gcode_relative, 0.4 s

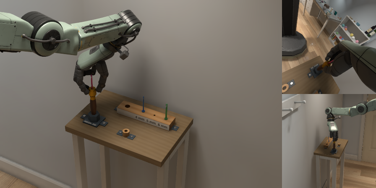R 662 -140 141, 0 0 -100, -40 92 0, 22, tips 19 35 148, 31 76 150, 8 76 150, -14 48 79. Camera -495 -789 1044, 76 31 -58, 38 -92 1

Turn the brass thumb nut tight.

G91 G1 X-0.1 Y0.3 Z-0.8 A0.0 B0.0 C-6.3 S4.5
M100 (thumb) 1.0 5.1 -1.7
M100 (index) -0.3 -3.0 -1.4
M100 (middle) 0.0 -2.2 -1.5
